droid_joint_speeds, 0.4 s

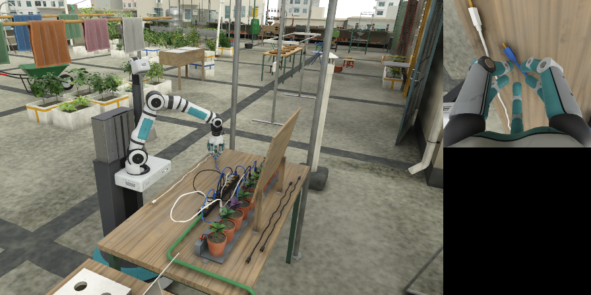R joints -43 14 103 10 60 101, 410 381 60, -7 14 -99, 45 -88 -16, 30, tips 0 -24 147, 22 -7 146, 14 19 146, -13 18 146, -22 -7 146. Torso joints 480. Base. Camera 1269 -1428 983, -38 83 -40, 91 42 3

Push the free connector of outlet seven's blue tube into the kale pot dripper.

[-0.10, 0.08, -0.01, 0.00, -0.09, 0.15, 0.80, 0.000, 0.000, 0.000, 0.000, 0.000, 0.000, 0.000, 0.000, 0.000, 0.000, 0.000, 0.000, 0.000, 0.000, 0.000, 0.000, 0.000, 0.000, 0.000]
